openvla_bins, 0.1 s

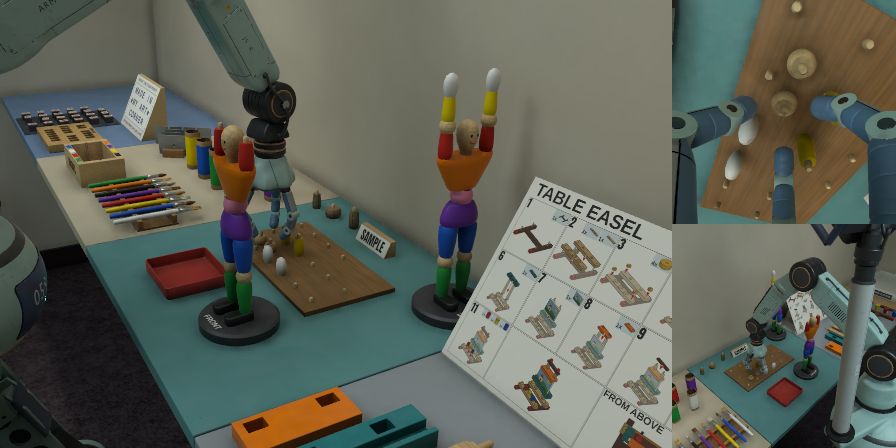R -127 8 1314, -3 92 39, 92 -13 38, 48, tips 0 -32 147, 28 16 147, -28 16 147. Base. Camera 593, 2 -92 -40

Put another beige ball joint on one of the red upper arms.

128 133 130 128 128 128 76 128 132 128 124 125 128 132 125 128 128 128 128
